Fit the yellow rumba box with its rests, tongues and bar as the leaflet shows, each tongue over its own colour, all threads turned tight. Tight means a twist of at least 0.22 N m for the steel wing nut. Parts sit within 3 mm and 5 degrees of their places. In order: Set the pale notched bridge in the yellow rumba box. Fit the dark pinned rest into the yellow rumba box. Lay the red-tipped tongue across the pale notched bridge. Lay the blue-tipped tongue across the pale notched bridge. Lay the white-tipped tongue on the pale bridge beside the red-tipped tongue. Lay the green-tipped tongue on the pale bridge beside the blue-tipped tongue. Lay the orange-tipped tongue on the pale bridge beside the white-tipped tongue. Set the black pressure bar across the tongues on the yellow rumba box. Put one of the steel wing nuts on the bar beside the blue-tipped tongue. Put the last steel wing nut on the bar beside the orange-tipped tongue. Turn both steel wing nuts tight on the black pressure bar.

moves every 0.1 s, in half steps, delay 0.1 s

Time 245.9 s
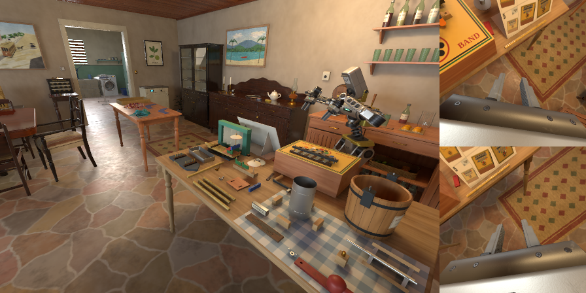C523 R703604743447584486475500597037e752583816 L707604652446584510517500599033e762585585

R498502502 L498500502 B531499469
B537499463
B543498457
B548498452
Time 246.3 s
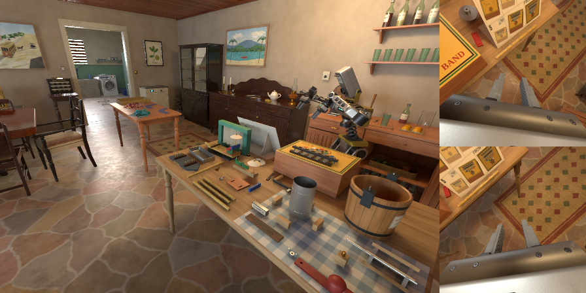C523 R692604756446584492486500599037e749583822 L686604665448584515528500596033e733585592

L498500502 B552498447
B556497443
R500500502 B560496439
B564496436
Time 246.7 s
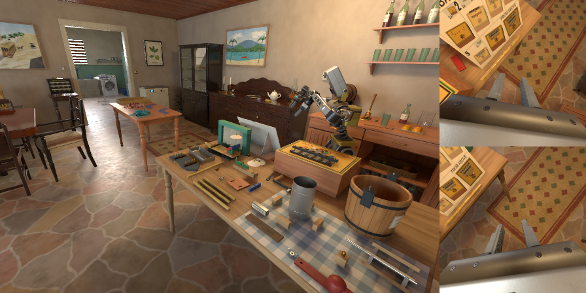C523 R679604776445584502503500600037e746583832 L657604688451584524544500590033e691585608

B567496433
B569496431
B571495429
L500500502 B572495427
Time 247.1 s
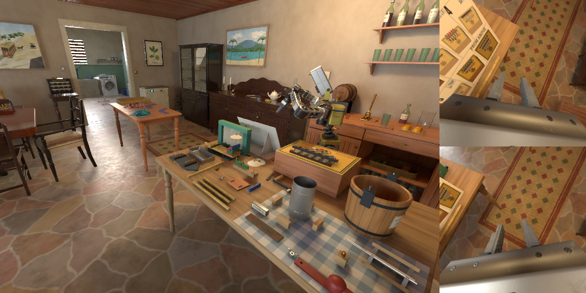C523 R667604804447584513524500597037e745583845 L627604722457584534561499579033e643585637

B573495426
B573495427
B572495428
B570495429
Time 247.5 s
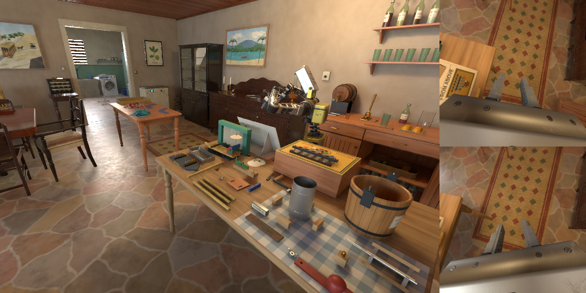C523 R661604836451584525545500589037e746583859 L604604765466584542577499563033e601585679

B569496430
B567496433
B564496436
B561496439
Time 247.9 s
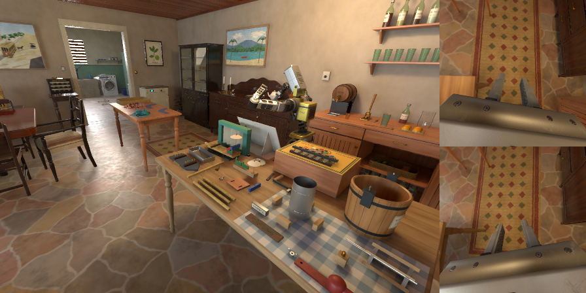C523 R662604866457584534562500578037e750583871 L592604808475584548589499546033e571585724

B557497442
B552498447
B548498452
B543498457
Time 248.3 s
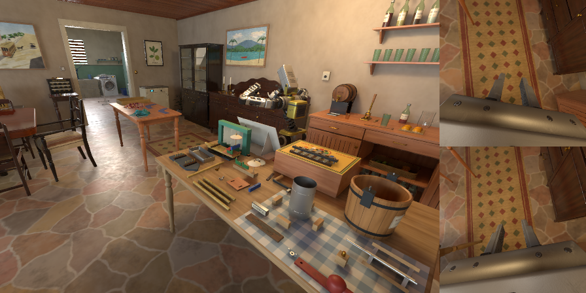C523 R668604889463584541574500567037e755583879 L589604844484584552595500531033e554585764

R500500500 B537499462
L500500498 B531499468
B526499474
B520500481
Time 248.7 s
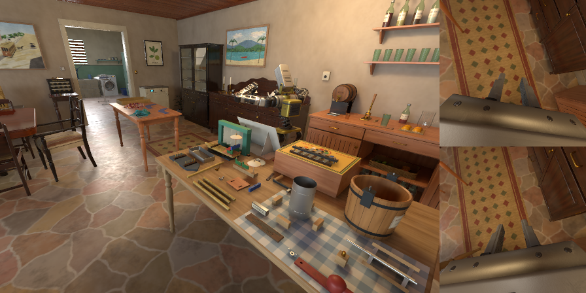C523 R673604903467584544580500559037e758583884 L590604866489584553598500521033e548585790

B513500487
R497498496 L499498496 B506500494
B503500500
B505500505
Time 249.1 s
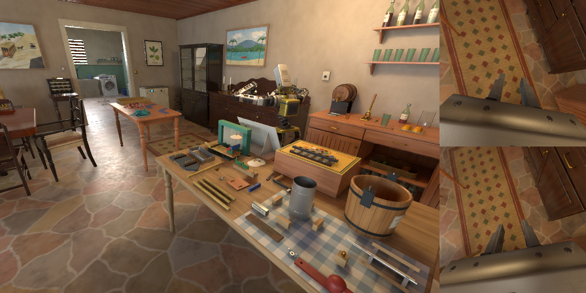C523 R674604906468584545582500557037e759583886 L590604871490584553598500519033e546585796

B510500510
L498502502 B515500515
B521501521
B526501526
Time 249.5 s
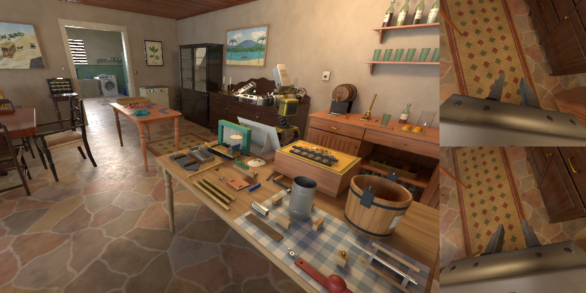C523 R666604911466583544579500561037e752583895 L584604872488584553597500523033e543585796

R496502503 L498502500 B531501530
B536501535
B540501540
B544502544
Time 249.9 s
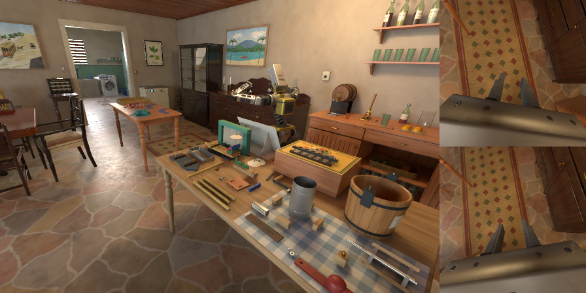C523 R646604924462584540572500569037e733583916 L569604876482584551594500533033e537585795

L498500500 B548502548
B552502552
B555503555
B559503558
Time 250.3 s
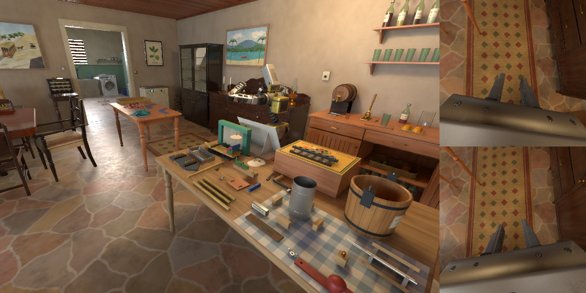C523 R615605938456584533561500579037e703583944 L546604878474584548588500548033e527585794

B562504562
R498500500 B565504565
B567504567
L500500498 B569504569
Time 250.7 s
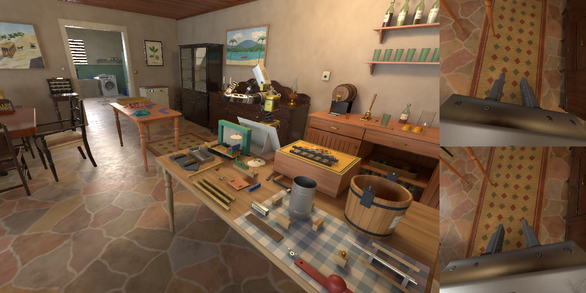C523 R574604948451584524544500590037e658583971 L518604876466584542577500564033e515585790

B570505571
B572505572
B573505573
B574505574
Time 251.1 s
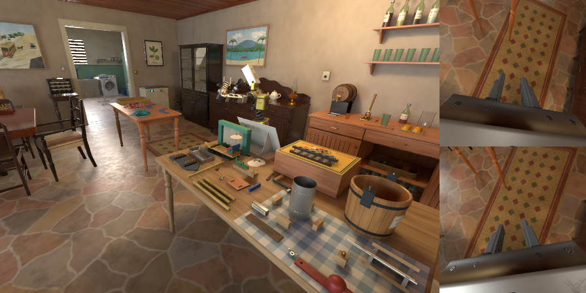C523 R526604950447584513524500597037e603583991 L487604867457584534561500579033e504585782

R500500498 B574505574
B574505574
R500500498500498500500 B574505574
B573505573
